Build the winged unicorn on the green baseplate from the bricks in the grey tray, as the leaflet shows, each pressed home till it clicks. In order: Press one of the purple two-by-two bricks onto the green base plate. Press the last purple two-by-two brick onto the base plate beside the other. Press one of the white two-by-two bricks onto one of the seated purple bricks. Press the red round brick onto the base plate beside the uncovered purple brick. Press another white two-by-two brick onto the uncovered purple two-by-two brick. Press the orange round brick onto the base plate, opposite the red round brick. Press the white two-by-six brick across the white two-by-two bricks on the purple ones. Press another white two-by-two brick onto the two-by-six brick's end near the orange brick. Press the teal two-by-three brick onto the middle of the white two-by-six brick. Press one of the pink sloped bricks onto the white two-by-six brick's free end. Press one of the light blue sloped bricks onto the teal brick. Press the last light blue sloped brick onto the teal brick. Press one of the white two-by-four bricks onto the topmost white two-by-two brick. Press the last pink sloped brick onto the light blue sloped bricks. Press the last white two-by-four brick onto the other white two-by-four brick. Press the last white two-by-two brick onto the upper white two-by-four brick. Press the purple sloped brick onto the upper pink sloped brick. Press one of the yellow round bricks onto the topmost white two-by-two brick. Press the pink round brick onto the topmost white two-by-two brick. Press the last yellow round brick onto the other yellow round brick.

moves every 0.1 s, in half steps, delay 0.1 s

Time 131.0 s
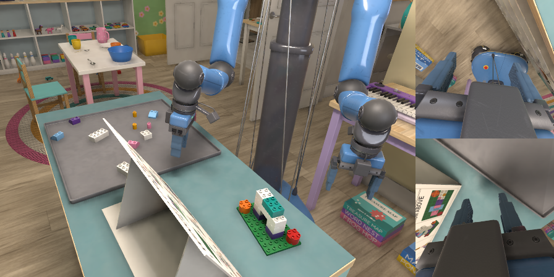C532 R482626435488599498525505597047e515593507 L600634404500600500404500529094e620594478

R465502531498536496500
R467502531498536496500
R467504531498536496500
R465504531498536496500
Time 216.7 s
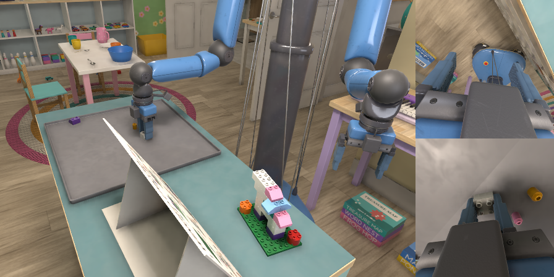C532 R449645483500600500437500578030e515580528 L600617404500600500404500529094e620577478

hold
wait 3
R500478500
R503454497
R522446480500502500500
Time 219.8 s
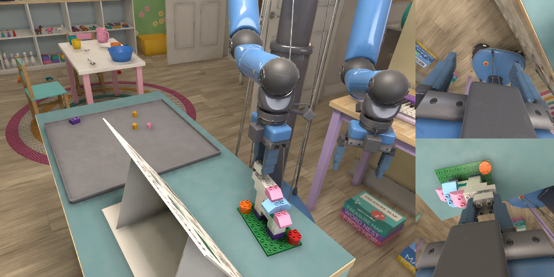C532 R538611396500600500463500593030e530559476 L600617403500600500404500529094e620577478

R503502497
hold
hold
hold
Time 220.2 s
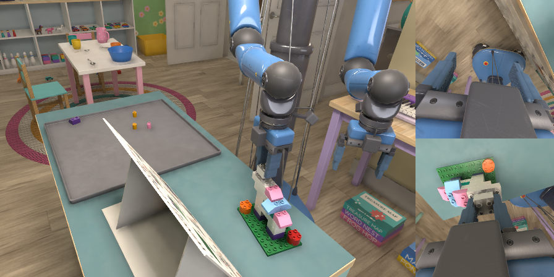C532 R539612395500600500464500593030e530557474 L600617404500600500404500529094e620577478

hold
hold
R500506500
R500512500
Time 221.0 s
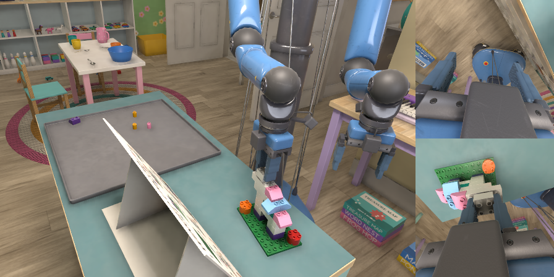C532 R539615395500600500464500593030e530557474 L600617404500600500404500529094e620577478

R500516500
R500520500
R500518500
hold
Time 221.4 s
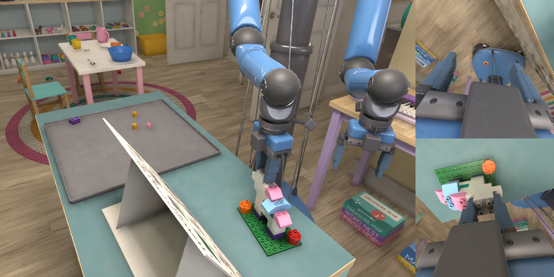C532 R539616395500600500464500593030e530557474 L600617404500600500404500529094e620577479

hold
R500508500
R500502500500500500510
R500500500500500500509
hold
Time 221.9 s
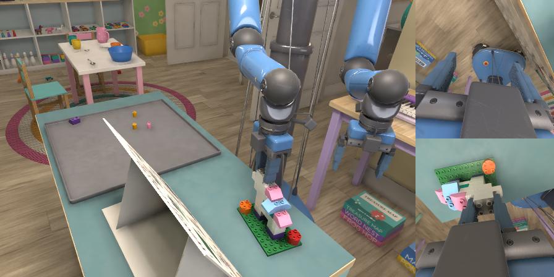C532 R539616394500600500464500593030e530557474 L600617403500600500404500529094e620577479

hold
hold
hold
R500496500
R500476500
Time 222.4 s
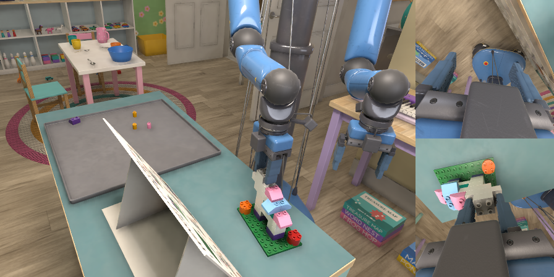C532 R539616395500600500464500593039e530557474 L600617404500600500404500529094e620577478

R493458505501502502500
R468460522499508503500
R439476542500512504508
R420492554499514507500
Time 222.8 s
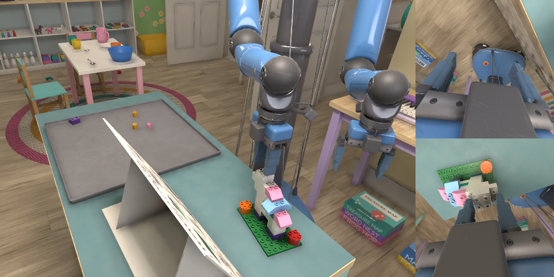C532 R534608398499600499467500594039e528561479 L600617403500600500404500529094e620577478

R412504560499516507500
R410512560500516506500
R412514560500516506500
R414512559499516507500
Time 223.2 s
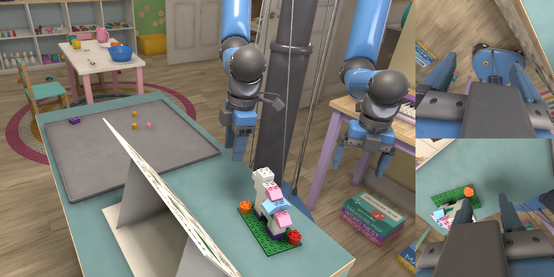C532 R515609411494600499479500598047e521569491 L600617404500600500404500529094e620577478

R414512559499516507500
R414512559499518507500
R412512560501518508500
R412512560501516508500
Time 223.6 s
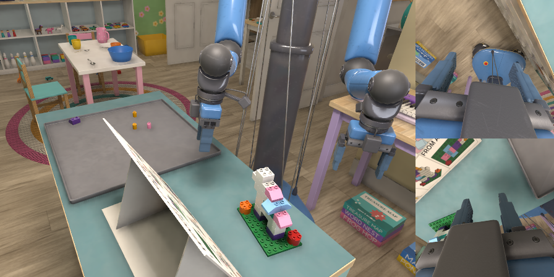C532 R496612424489599498492501600047e517574502 L600617404500600500404500529094e620577478

R414514559500516506500
R414512559500516506500
R412510560501516508500
R415512561501516508500
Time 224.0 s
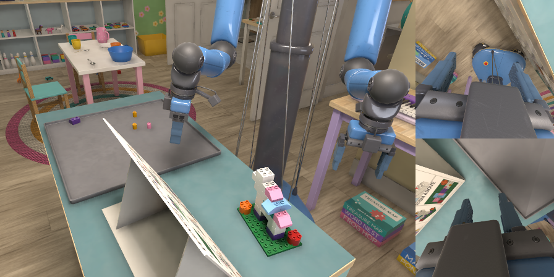C532 R476615437484599500504500600047e514576510 L600617404500600500404500529094e620577478

R414512559501516508500
R412512560501516508500
R415512561501516508500
R415512561501516508500
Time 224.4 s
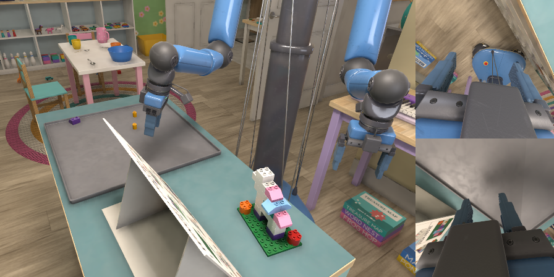C532 R456618450479598503517500599047e511577515 L600617404500600500404500529094e620577479

R412510560503516507500
R414510559503516507500
R414512559501516508500
R414512559501516508500
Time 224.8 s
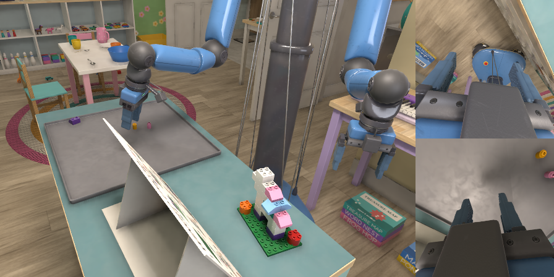C532 R437620464475596508529500596047e506577517 L600617404500600500404500529094e620577479

R414510559503516507500
R413510561502518506500
R413510561502516506500
R415510561503516507500
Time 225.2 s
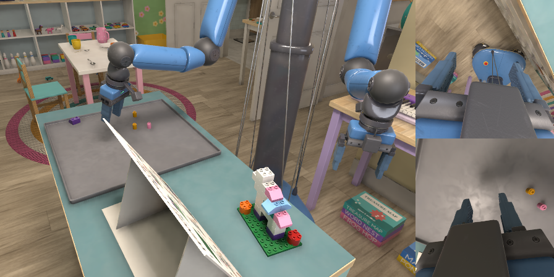C532 R420623476472595512540500592047e500575516 L600617404500600500404500529094e620577479

R414510559503516507500
R414510559505516507500
R414510559505516507500
R414510559503516507500
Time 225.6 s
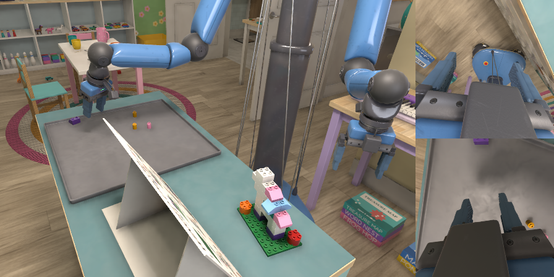C532 R398626491469593519552500585047e486570516 L600617404500600500404500529094e620577479

R414510559503516507500
R419512557505516507500
R428516551504514505500
R451522533502510504500
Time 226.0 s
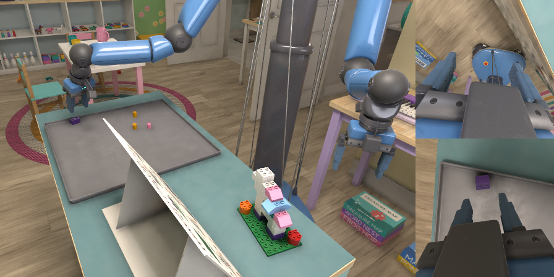C532 R380629504468591526562500578047e471561516 L600617404500600500404500529094e620577479

R476526516
R493518505
hold
hold
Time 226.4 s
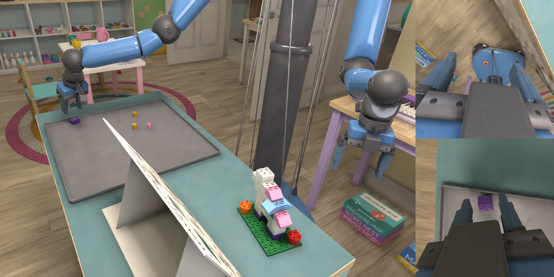C532 R375633508468591527565500576047e467558516 L600617404500600500404500529094e620577478

hold
hold
hold
hold
R497522499500500500496
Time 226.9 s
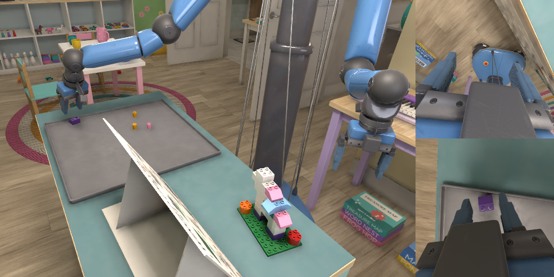C532 R375633508468591527564500576047e467558516 L600617404500600500404500529094e620577478

R497544497
R499546498
R499538498
R500522500
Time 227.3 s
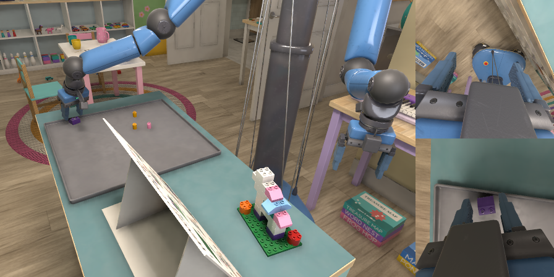C532 R375642508468591527565500576043e459550513 L600617404500600500404500529094e620577478

hold
hold
R500498500500500500460
R500500500500500500460
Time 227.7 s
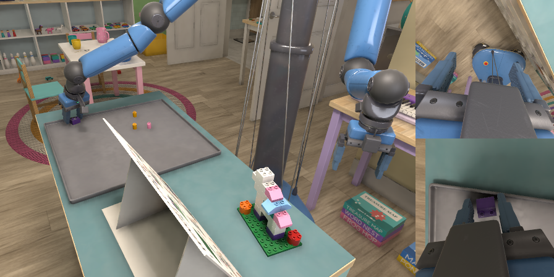C532 R375643508468591527564500576036e458548513 L600617404500600500404500529094e620577478

R500500500500500500469
hold
hold
hold
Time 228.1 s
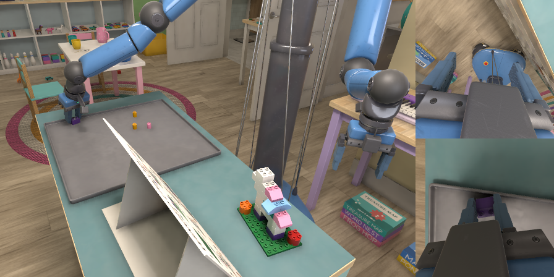C532 R374643508468591527564500576030e458548513 L600617404500600500404500529094e620577478

R500480500
R500460500
R512456493500494500500
R528460480500484500500
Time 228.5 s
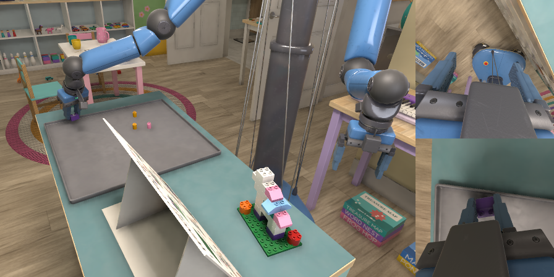C532 R375637507467591526563500578030e466557515 L600617404500600500404500529094e620577478

R543464467500478500500
R559470454501472502500
R572478445502466499500
R581484439502462499500
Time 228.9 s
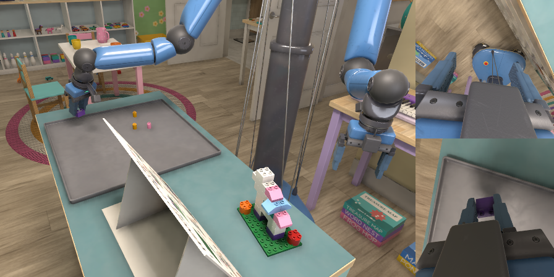C532 R388630497462591519545500589030e483569517 L600617404500600500404500529094e620577478

R582484436500462500500
R582486436500462500500
R582486436499462498500
R582486436499462498500
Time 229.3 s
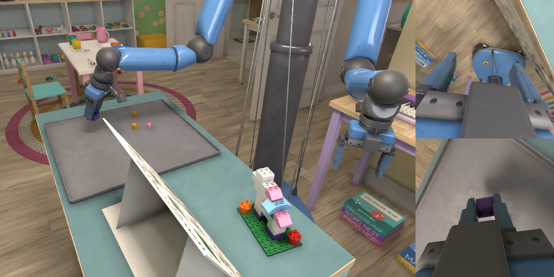C532 R406627484458591508518500598030e499575520 L600617404500600500404500529094e620577478

R581486435500462500500
R582486436500462500500
R583486438500462500500
R582486436499462498500
